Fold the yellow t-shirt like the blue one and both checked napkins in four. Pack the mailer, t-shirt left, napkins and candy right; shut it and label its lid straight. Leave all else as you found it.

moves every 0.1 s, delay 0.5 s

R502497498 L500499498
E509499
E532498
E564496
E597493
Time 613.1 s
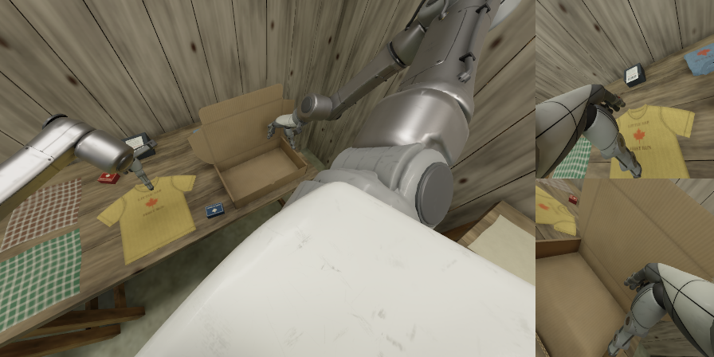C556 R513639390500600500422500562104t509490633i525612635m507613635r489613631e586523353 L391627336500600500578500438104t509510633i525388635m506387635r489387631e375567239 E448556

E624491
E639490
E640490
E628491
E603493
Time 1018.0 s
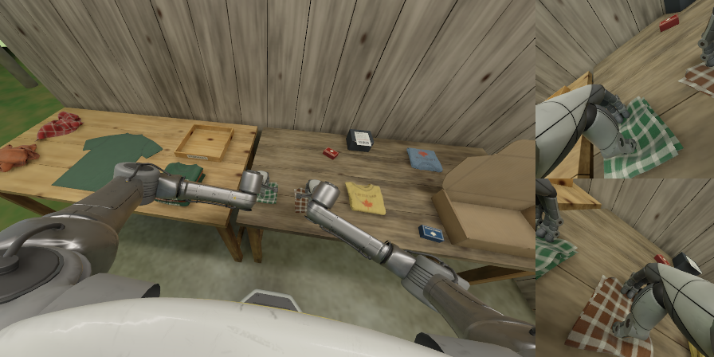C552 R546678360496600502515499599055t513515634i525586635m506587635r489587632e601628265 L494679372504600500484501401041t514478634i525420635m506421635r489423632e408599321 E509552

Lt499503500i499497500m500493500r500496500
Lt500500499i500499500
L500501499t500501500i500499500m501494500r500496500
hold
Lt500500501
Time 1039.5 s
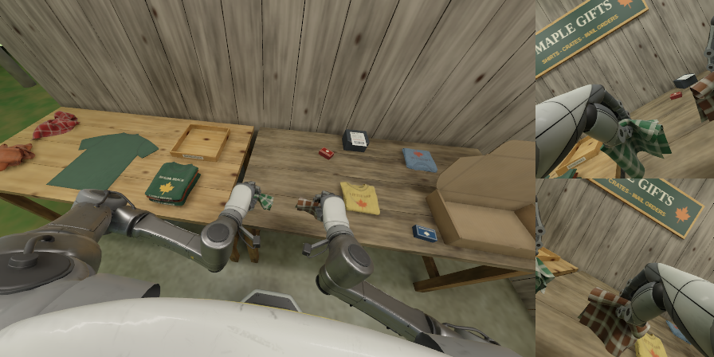C552 R541632324496581558513443581002t517541634i525559636m506558635r488556632e609632228 L488632333523581554486557419000t518455633i525440636m507441634r489445632e387605303 E509552

Rt502519493 Lt501487495 B508443501
Rt502519493 Lt501487495 B508439501
Rt502519493 Lt501487495 B508436500
Rt502519493 Lt501487495 B509434500
Rt502519493 Lt501487495 B510432501
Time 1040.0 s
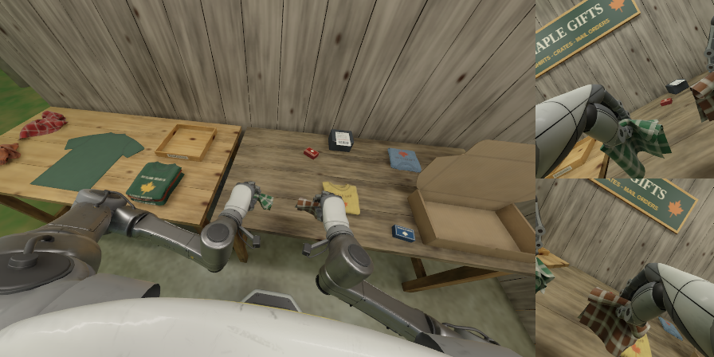C552 R541632324496581558513443581002t517541634i525559636m506558635r488556632e607632228 L488633333523581554486557419000t518455633i525440636m507441634r489445632e385605303 E509552

Rt502519493 Lt501487495 B510429501
Rt502519493 Lt501487495 B509428501
Rt502519493 Lt501487495 B509427501
R501499498t502519493 Lt501487495 B510427501
Rt502519493 Lt501487495 B510427501
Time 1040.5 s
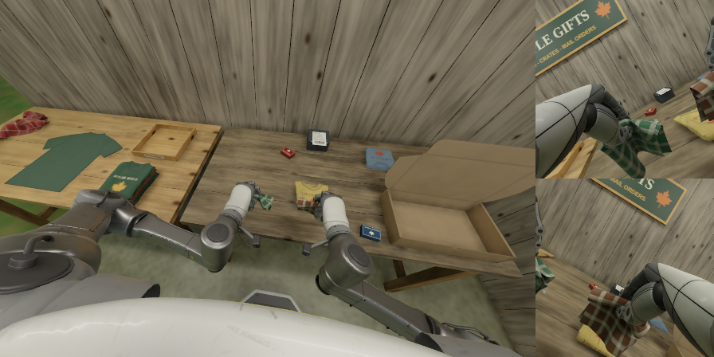C552 R541632325496581558513443581002t517541634i525559636m506558635r488556632e606632228 L488632333523581554486557419000t518455633i525440636m507441634r489445632e384605304 E509552

Rt502519493 Lt501487495 B510428501
Rt502519493 Lt501487495 B510430500
Rt502519493 Lt501487495 B509431500
Rt502519493 Lt501487495 B509433501
Rt502519493 Lt501487495 B509435501
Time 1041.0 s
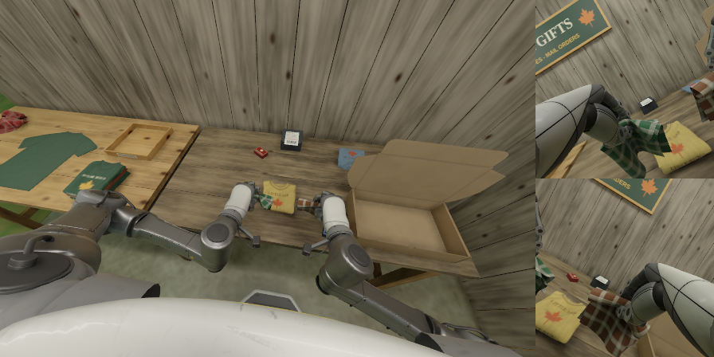C552 R541632324496581558513443581002t517541634i525559636m506558635r488556632e605632228 L488632333523581554486557419000t518455633i525440636m507441634r489445632e383605304 E509552

Rt502519493 Lt501487495 B508439501
Rt502519493 Lt501487495 B507442501
Rt502519493 Lt501487495 B507446500
Rt502519493 Lt501487495 B507451500
Rt502519493 Lt501487495 B506456501
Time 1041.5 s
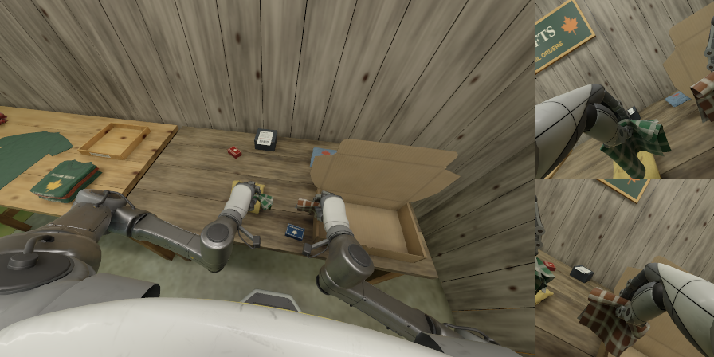C552 R541632324496581558513443581002t517541634i525559636m506558635r488556632e606632228 L488632333523581554486557419000t518455633i525440636m507441634r489445632e383605304 E509552

Rt502519493 Lt501487495 B505460501
Rt502519493 Lt501487495 B505465500
Rt502519493 Lt501487495 B504471500
Rt502519493 Lt501487495 B503477500
Rt502519493 Lt501487495 B502482500
